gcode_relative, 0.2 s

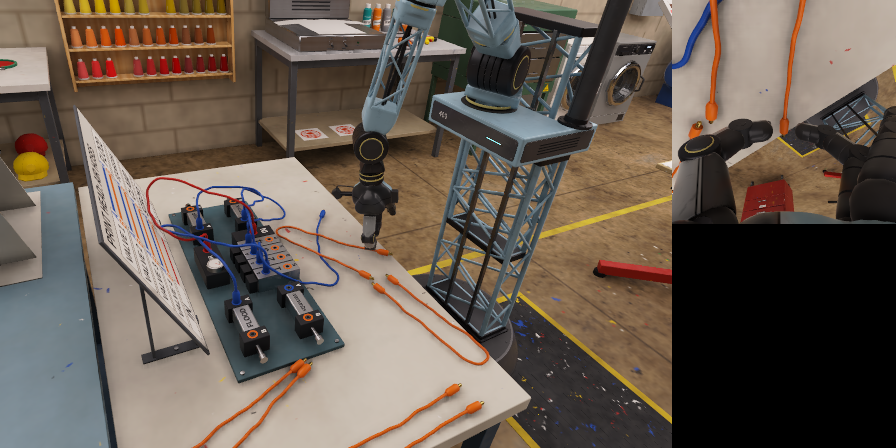R 507 115 46, -14 7 -99, -69 -72 5, 26, tips 0 -26 158, 30 125 157, 0 24 160, -30 125 157. Base. Camera 1157 931 746, -46 -71 -54, -87 49 8

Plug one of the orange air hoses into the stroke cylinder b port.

G91 G1 X-1.2 Y0.4 Z-4.6 A0.0 B0.1 C-0.4 S25.3
M100 (thumb) 0.0 1.9 0.2
M100 (middle) 0.0 -2.8 0.0
